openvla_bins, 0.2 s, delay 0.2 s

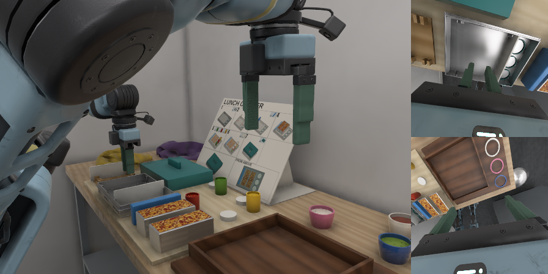R 96 -13 472, 3 98 20, 39 17 -91, 110. L -226 91 985, 3 98 20, 52 15 -84, 26. Base. Camera 380, -3 -98 -20

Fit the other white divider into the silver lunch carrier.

128 128 128 128 128 128 255 107 122 154 128 128 128 60 128 128 128
